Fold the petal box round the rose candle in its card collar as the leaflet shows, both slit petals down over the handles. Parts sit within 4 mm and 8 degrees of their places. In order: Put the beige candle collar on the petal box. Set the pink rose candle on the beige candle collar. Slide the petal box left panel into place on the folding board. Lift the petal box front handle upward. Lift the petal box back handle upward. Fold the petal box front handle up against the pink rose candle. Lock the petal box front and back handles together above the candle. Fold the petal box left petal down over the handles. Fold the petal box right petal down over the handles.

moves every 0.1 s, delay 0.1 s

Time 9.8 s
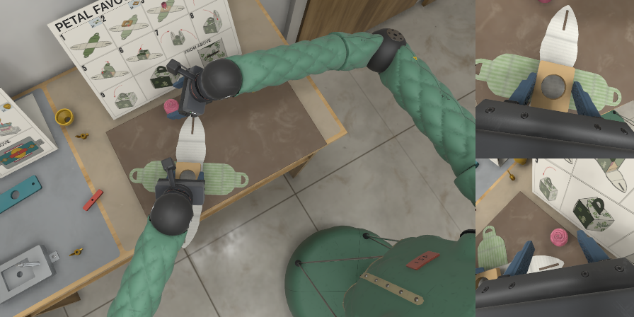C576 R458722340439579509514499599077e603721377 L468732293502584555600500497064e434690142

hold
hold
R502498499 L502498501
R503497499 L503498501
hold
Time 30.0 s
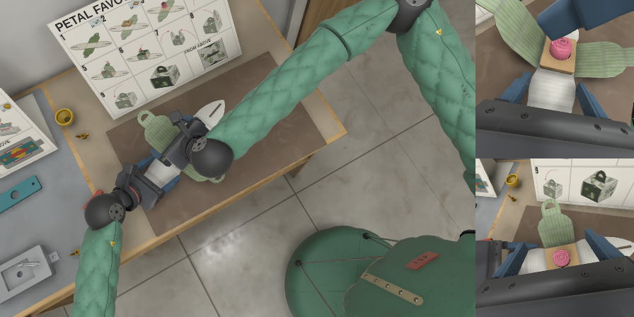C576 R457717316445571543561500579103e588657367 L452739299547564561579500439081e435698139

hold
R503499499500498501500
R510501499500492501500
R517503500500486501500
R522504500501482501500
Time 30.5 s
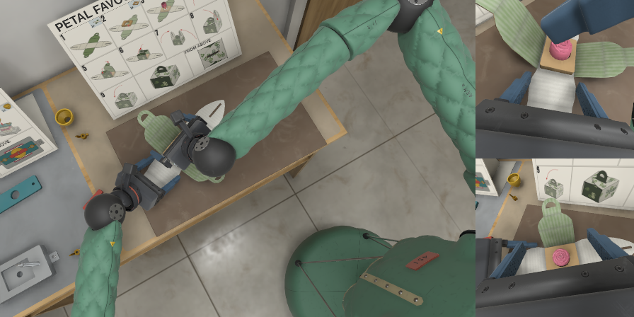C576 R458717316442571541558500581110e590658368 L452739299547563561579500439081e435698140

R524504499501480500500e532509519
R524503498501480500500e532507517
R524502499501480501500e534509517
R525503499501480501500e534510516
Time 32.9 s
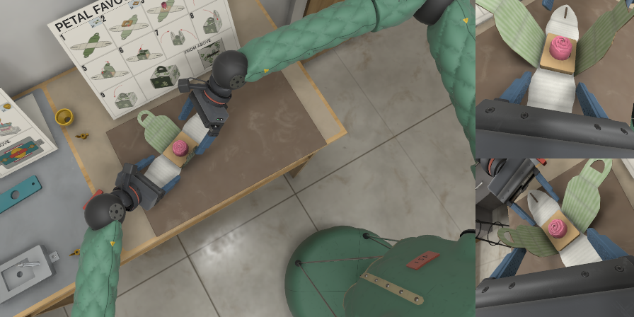C576 R468725319451571450458532585110e616677384 L452739299547564561579500439081e435698139

R482501507491490499500
R489501501491487504500
R493500496492485508500
R498495493497487512500
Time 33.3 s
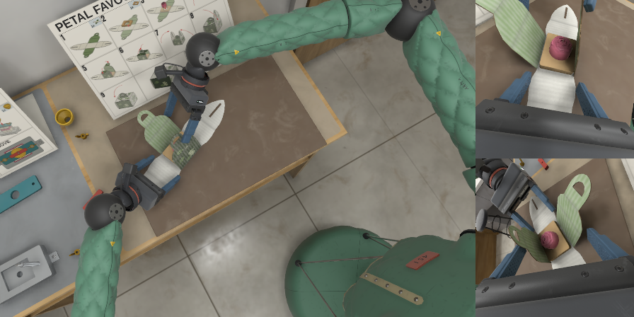C576 R460726323462565434449545574110e605690381 L452739299547563561579500439081e435698139

R502491490501490516500e499518499
R506487489504494518500e505512502
R507485489505496518500
R508484490506496519500
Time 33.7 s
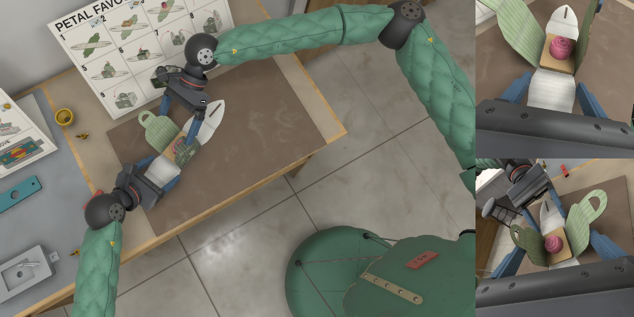C576 R459723319460557428431532564110e606698381 L452739299547563561579500439081e435698139

R508485490506496519500
R508486490506497518500
R507487491505498514500
R505491495503499508500
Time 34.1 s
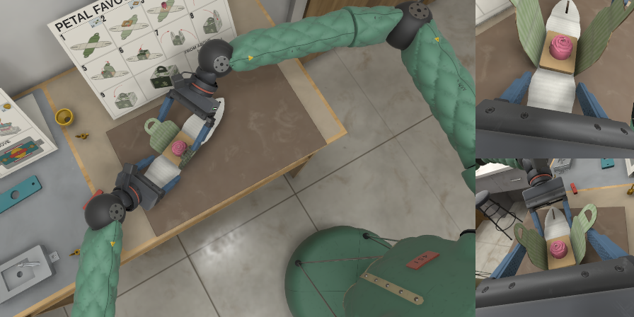C576 R462718315450552431422507562110e612701383 L452739299547564561579500439081e435698139

hold
hold
R502499499500499500460
R502498499500499500490
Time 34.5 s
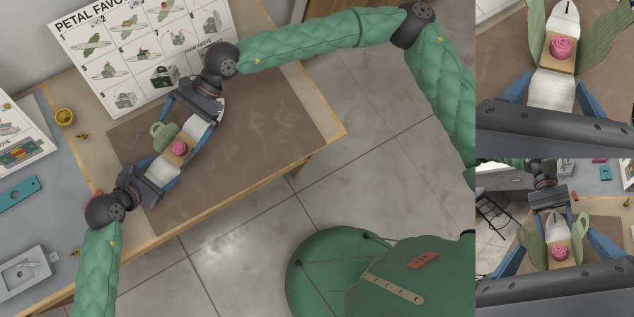C576 R463716314447550432421500562110e614702384 L452739299547564561579500439081e435698139

R502498499500500500490
R501498500500500500490
R502499500500500500490
R501499500500500500490
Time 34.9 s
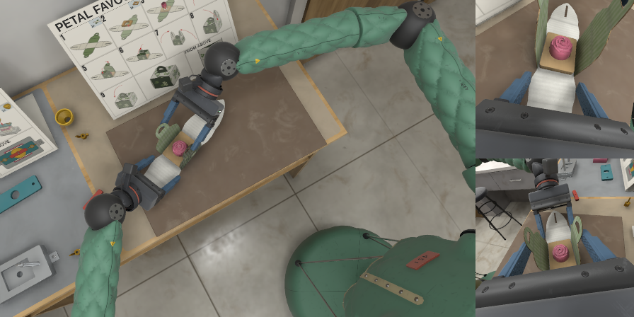C576 R463716314447550432421500561084e614702384 L452739299547564561579500439081e435698139

R501499499500500501490
R501499499500500501490
R502500500500500500490
R502500500500500500490
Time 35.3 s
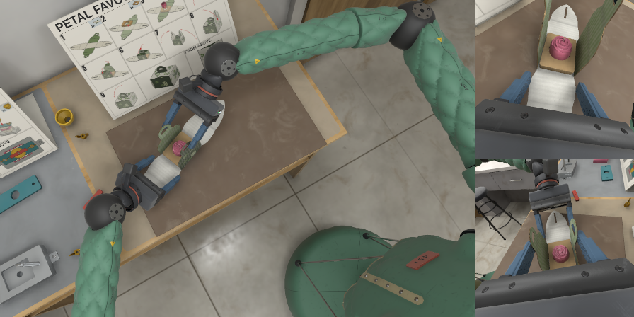C576 R463716314447550431421500561074e614702384 L452739299547564561579500439081e435698139

R501500500500500500490
R501500500500500500460
R501501500500500500490
R501502500500500500490
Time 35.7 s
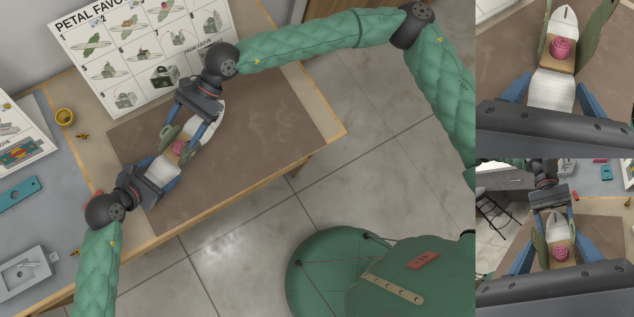C576 R463716314447550431421500561070e614702384 L452739299547564561579500439081e435698139

R501502500500500500490
R502499500500500500490
R502499499500500500490
R501498500500500501490
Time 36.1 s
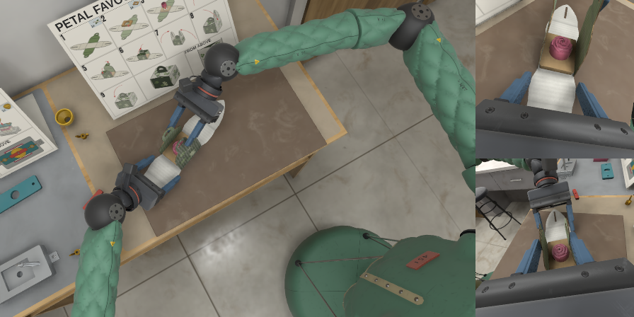C576 R463717314447550431421501561050e614703384 L452739299547564561579500439081e435698139

R501498500500500501490
R501498500500500500490
R502498499500500500490
R501498500500500500490
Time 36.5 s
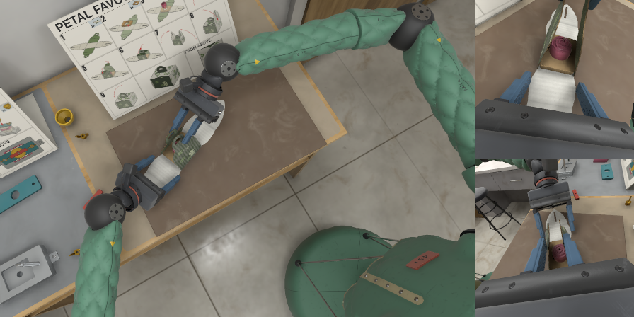C576 R463717314447550431421500561030e614703384 L452739299547564561579500439081e435698139

R501499500500500500490
R501499500500500500490
R502499499500500500490
R502498500500500500495
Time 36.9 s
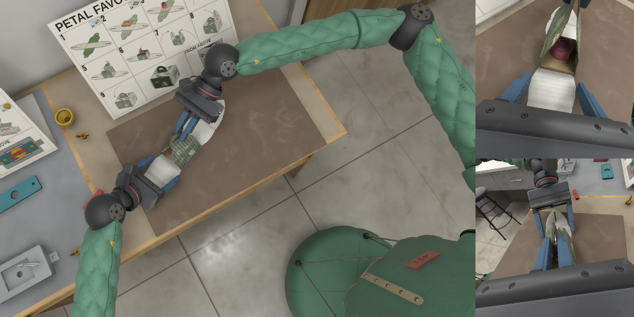C576 R463717314447550431421501561010e614703384 L452739299547564561579500439081e435698139

R502497500500500500495
hold
hold
hold
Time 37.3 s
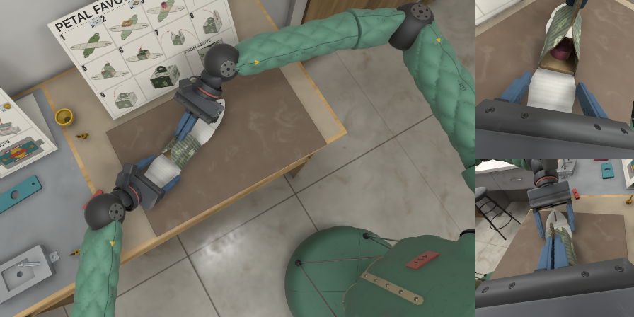C576 R463718314447550431421501561002e614703384 L452739299547563561579500439081e435698139

R502502500
R502507500500500501500
R502511500
R501514500
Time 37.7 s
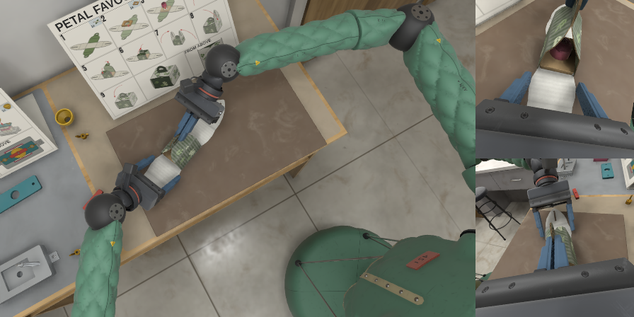C576 R463718314447549431421500561002e614704384 L452739299547564561579500439081e435698139

R500515499
R500512499 L501500500499500501500
R501507499 L502499500494500504500
R501503499 L502498501490500508500
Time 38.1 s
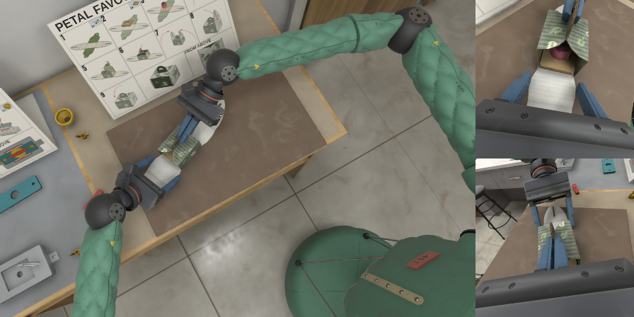C576 R463724314447549431421500561002e615707383 L452739299547565560579500439081e435698139

L502497501487500510500
L503495502486500511500
L503494502486500511500
L503494502486500511500
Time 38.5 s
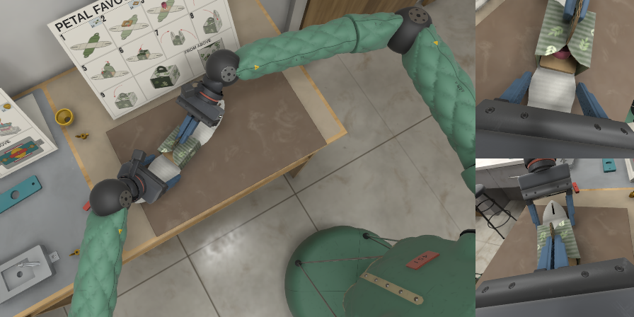C576 R463724314447550431421500561002e614707383 L452739299536581547580500439081e433693146

L503495502486500511500
L503495502486500511500e495484532
L503495502487500510500e496485532
Re495503498 L504495502487500510500e497485534
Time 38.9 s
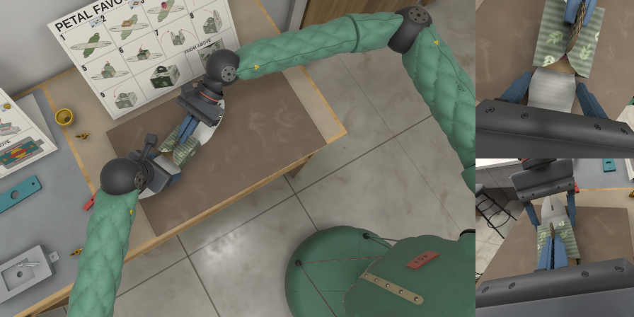C576 R463724314447550432421500561002e614707383 L453738300522593529580500439081e431687156

L504495502486500511500
L504494503486500511500
L503495503487500510500
L503496503488500509500
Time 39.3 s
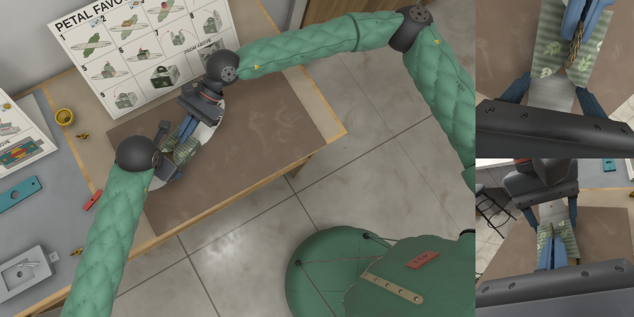C576 R463724314447550432421500561002e615706384 L453737301508599511580500439081e430680168

L503496502492500506500
hold
hold
hold
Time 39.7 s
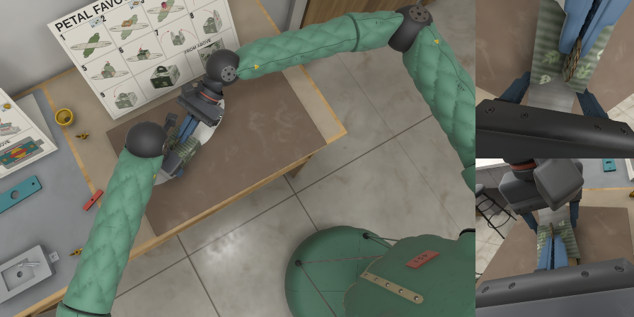C576 R463724314447550431421500561002e614706384 L454736301501600501580500439081e430676176

L502498500501500500517
hold
hold
hold
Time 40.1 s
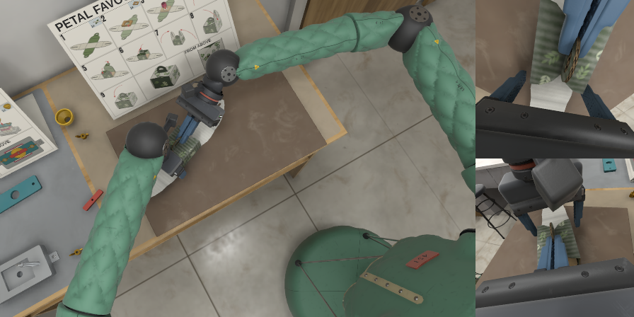C576 R463724314447550431421500561002e614706384 L454736301501600502580500439098e430677176

L500494499503500498500
L498487496507500494500
L497483494511500491500
L497481494512500490500
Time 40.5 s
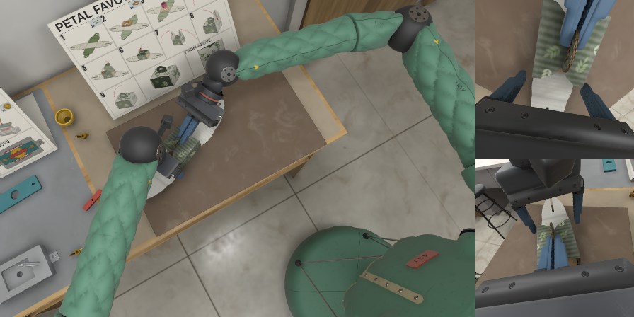C576 R463724314447550431421500561002e614706384 L453733300506599508580500440098e430677172

L498484496510500493500
hold
hold
hold
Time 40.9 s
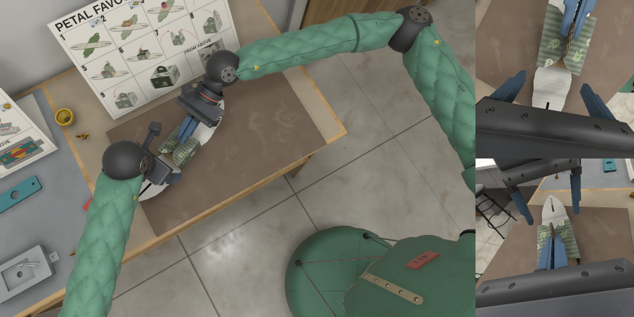C576 R463724314447550431421500561002e614706384 L452729299514597519579500439098e431680163

hold
L501498499
L501498498
hold
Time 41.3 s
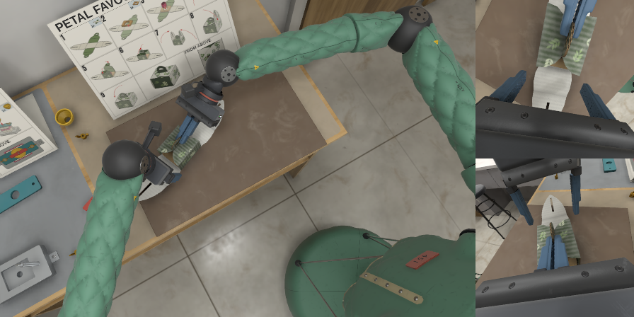C576 R463724314447550431421500561002e614706383 L452729299514597519580500439098e431680163

hold
hold
L496498494504500497460e501503492
L491497487508500494460
L485495478512500491460
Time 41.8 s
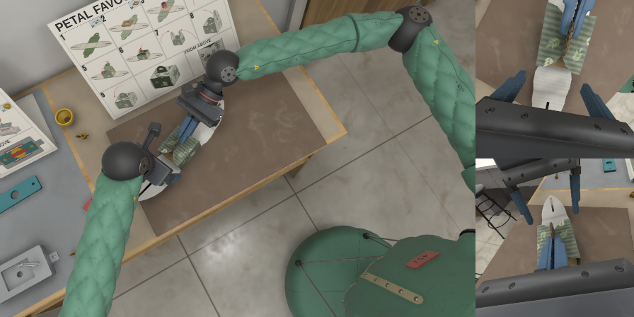C576 R463724314447550431421500561002e614706383 L451729298516597520579500439089e431680161

L482494474514500489460
L480494473515500488467
L479493473515500488500
L479493473516500488500
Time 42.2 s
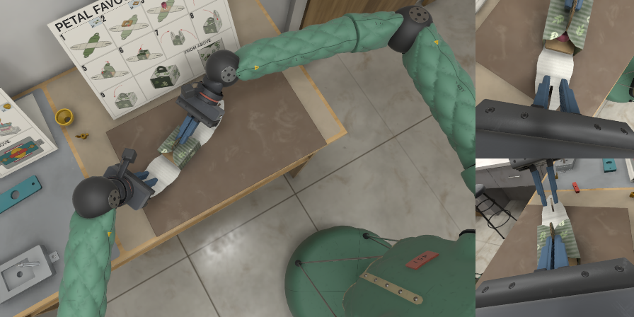C576 R463724314447550431421500561002e614706384 L444727288529588537579500439016e434686142

L479494473516500489500
L480501472515500489500e513511465
L481509474514500489500e512509471
L487523482511500491500
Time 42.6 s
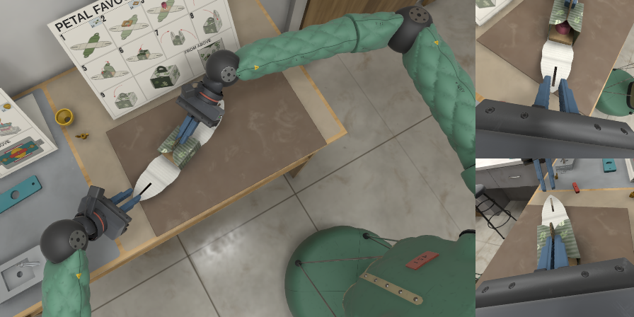C576 R463724314447550431421500561002e615706384 L435726277542572555579500439016e440692124

L495532493506500495500
L507526508503500498500
L517509521
L520485523
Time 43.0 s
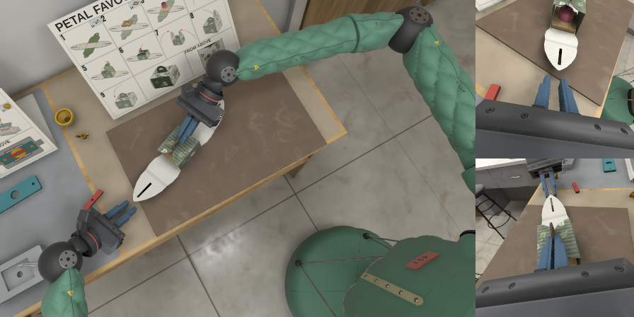C576 R463724314447550431421500561002e615706384 L432737274548562563579500439016e443695118

L518468520500500500500
L517459518
L518461521e490492522
L520465525e489492527
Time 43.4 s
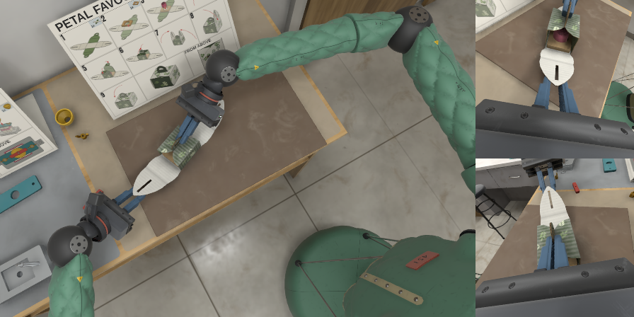C576 R463724314447550431421500561002e615706384 L438730281548561563579500439016e440694124

L523470529e489492531
L526477533e488495535
L528483534e489494535
L528491534
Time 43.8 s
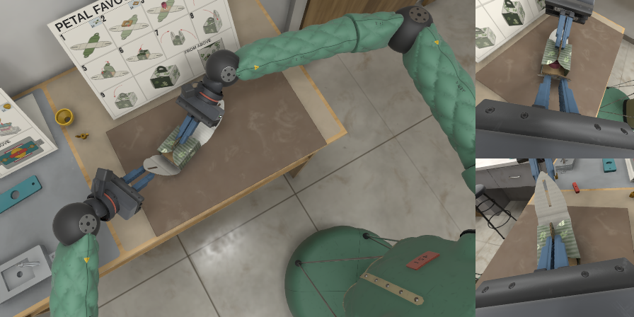C576 R463724314447550431421500561002e615706383 L448716294548561563579500439016e436690134

L526497531
L521504526
L517508520
L512510513
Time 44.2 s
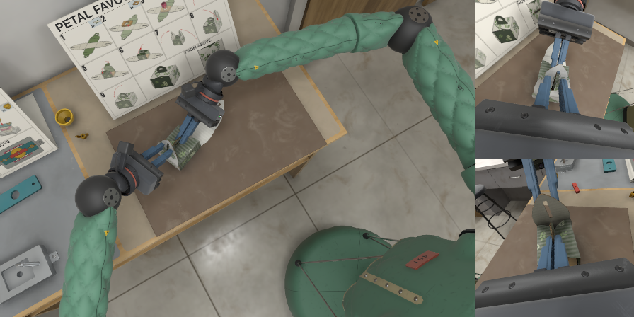C576 R463724314447550431421500561002e614706383 L458715307548561562579500439016e433689146

L508508508
L505504504
L503501501
hold
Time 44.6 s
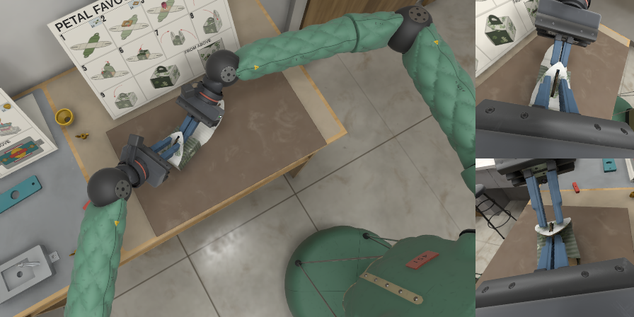C576 R463724314447550431421500561002e614706383 L461719311548561563579500439016e432690150

hold
hold
R501499500500500500540
R501499500500500500540
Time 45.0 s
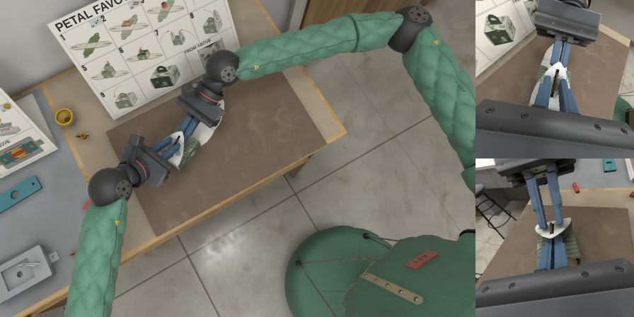C576 R463724314447550431421500561002e614706384 L461719311548561563579500439016e432690150

R501499500500500500540
R501498500500500500540
R501498500500500500540
R501499499500500500534
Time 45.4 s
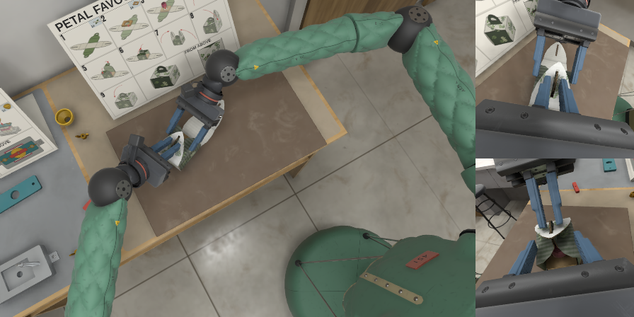C576 R463724314447550431421500561077e614706383 L461719311548561563579500439016e432690150

hold
R502498500
R503498502501500500500
R507499508502500499500
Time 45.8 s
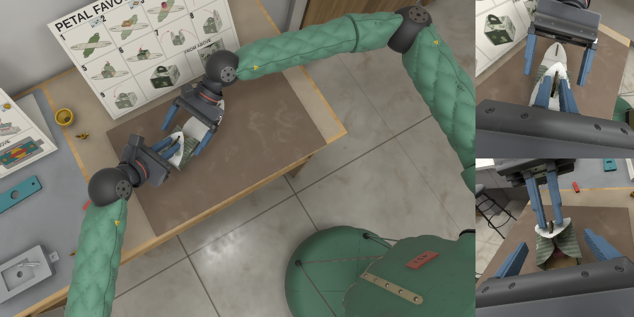C576 R463725314447550431421501561100e614706383 L461719311548561563579500439016e432690150

R512502514504500497500 L502499501
R518506522507500495500 L503503502
R520513523508500494500 L504507503
R516522519507500495500 L504509503
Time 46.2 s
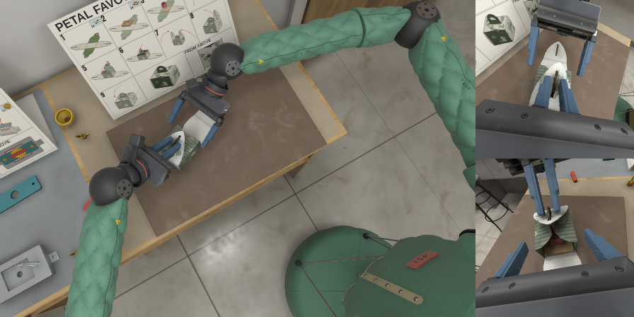C576 R467726319449556434421500561100e618703385 L461719311548561563579500439016e432690150

R510527511505500496500 L503509502
R505524506 L502508501
R503518503502500499500 L501505500
R503510501 L501503500
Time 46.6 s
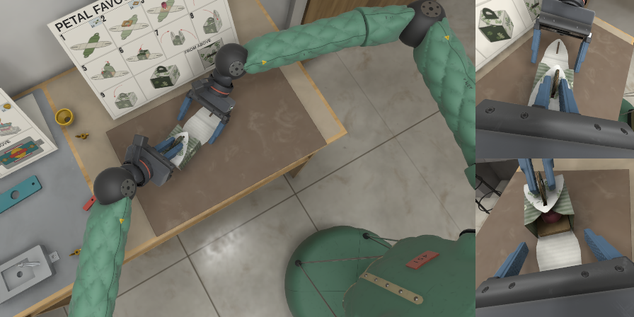C576 R472737325453563439421500561100e621703386 L462723312548561563579500439016e432692151

R502505500
Re494502498
hold
hold
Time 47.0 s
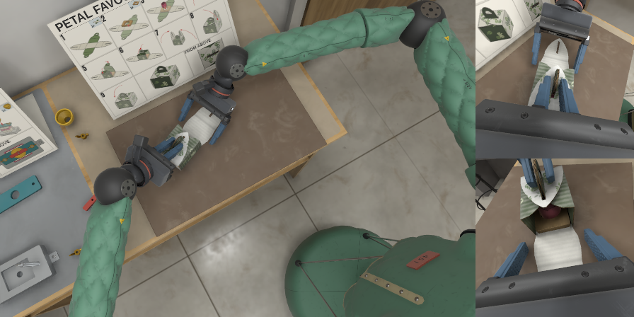C576 R472739325453564439421500561100e622704386 L462724312548561563579500439016e432692151

hold
hold
R501500500500500500474 L502501500499500500484
hold
